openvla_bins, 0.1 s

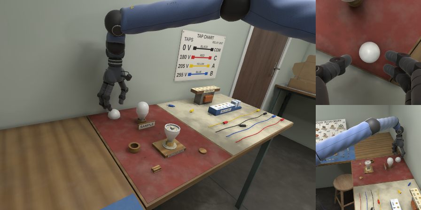R -205 -9 806, -12 91 39, -51 29 -81, 66, tips 0 -46 176, 15 43 178, -15 43 178. Base. Camera 405, 12 -91 -39

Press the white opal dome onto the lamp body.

127 133 129 128 128 128 112 128 128 128 128 128 128 128 128 128 128 128 128
